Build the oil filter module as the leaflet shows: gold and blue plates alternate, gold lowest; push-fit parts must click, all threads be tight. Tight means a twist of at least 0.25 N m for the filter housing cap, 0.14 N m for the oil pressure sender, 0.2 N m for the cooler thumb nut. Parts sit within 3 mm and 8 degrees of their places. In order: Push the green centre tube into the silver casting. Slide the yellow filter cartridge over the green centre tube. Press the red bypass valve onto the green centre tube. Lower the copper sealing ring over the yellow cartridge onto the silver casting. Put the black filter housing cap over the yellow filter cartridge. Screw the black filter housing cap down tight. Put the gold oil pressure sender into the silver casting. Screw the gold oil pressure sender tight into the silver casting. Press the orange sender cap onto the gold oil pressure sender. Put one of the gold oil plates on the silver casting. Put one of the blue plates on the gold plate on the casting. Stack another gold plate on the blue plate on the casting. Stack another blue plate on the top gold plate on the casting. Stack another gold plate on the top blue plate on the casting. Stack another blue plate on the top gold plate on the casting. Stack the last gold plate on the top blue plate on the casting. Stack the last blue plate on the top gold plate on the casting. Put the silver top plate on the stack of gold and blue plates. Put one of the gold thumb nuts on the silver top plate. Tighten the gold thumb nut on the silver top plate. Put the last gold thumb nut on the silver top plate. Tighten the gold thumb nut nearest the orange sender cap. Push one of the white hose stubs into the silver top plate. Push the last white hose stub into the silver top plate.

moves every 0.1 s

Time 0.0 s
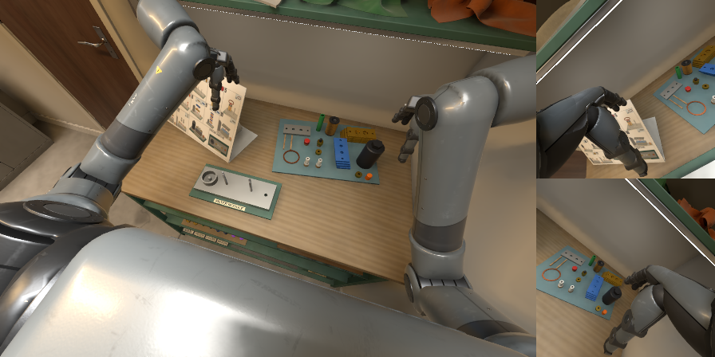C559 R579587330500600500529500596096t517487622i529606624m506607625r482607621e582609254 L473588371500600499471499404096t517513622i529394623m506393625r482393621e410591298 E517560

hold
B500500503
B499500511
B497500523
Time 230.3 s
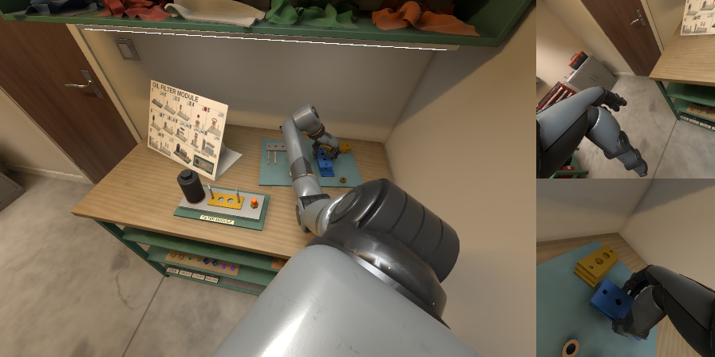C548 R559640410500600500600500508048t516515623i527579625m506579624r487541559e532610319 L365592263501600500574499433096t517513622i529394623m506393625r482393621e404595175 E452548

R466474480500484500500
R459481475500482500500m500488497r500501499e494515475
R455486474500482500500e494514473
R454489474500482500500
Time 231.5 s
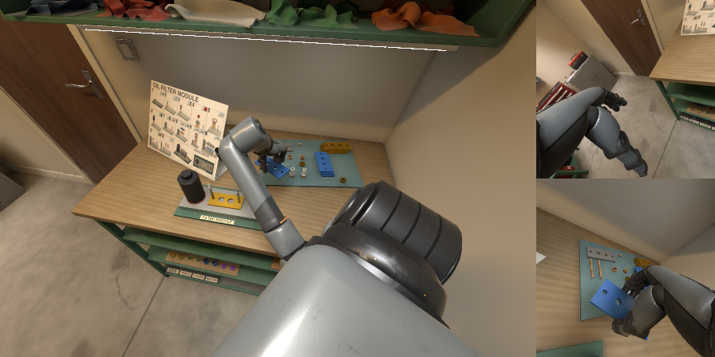C548 R502623377501600500564499577048t516514623i526579625m506579624r487542557e522622291 L365592263501600500574499433096t517513622i529394623m506393625r482393621e404595175 E452548

R453491473499482501500
R454491473499482500500e494500493
R454491474500482500500e502500502
R455493474500482501500e501500504
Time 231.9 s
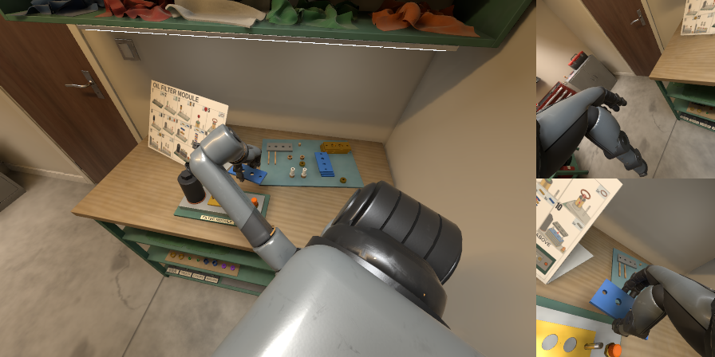C548 R482619366501600501541499591048t516514623i526579625m506579624r487542557e520622288 L365592263501600500574499433096t517513622i529394623m506393625r482393621e405595176 E452548

R458495476499483501500
R463498479499485500500
R474504485500489500500
R485508492500493501500
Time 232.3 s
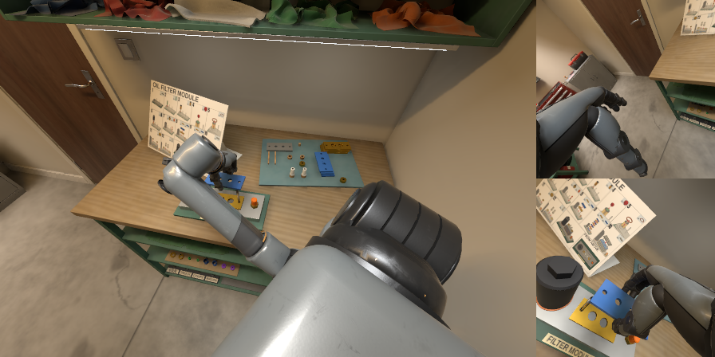C548 R466619357501600501520499598048t516514623i526579625m506579624r487542557e519622287 L365592263501600500574499433096t517513622i529394623m506393625r482393621e405595176 E452548

R494507497499496501500t503524495i499488498r500501500
hold
R500501500
hold
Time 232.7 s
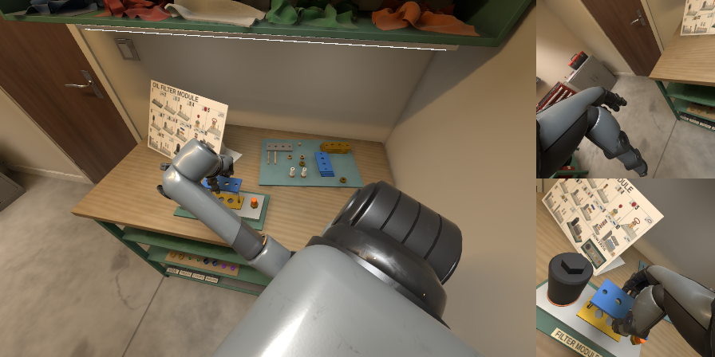C548 R464620356500600500516500599048t517515623i527579625m506579624r486543557e519622286 L365592263501600500574499433096t517513622i529394623m506393625r482393621e404595175 E452548

hold
R501500500
hold
R501504501
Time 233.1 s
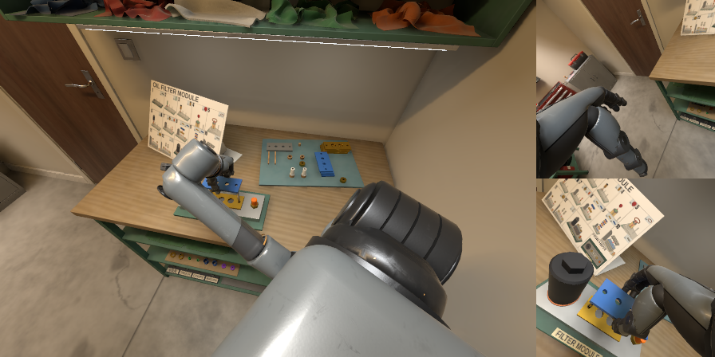C548 R464621356500600500516500599048t517515623i527579625m506579624r486543557e519622286 L365592263501600500574499433096t517513622i529394623m506393625r482393621e404595175 E452548

R500507501
R499507500
R499504500
hold
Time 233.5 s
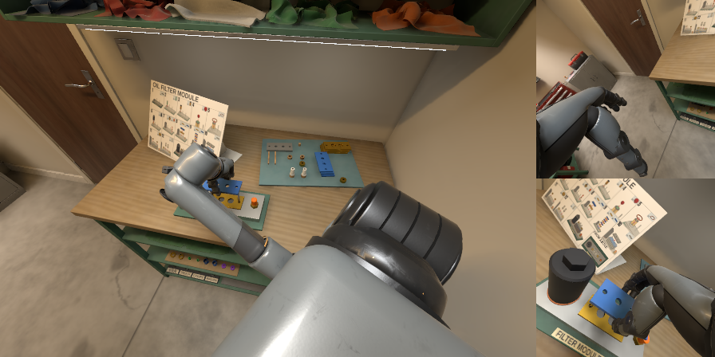C548 R464624356500600500516500599048t517515623i527579625m506579624r486543557e520622285 L365592263501600500574499433096t517513622i529394623m506393625r482393621e404595175 E452548

R501500501
R502500500
hold
R500500498
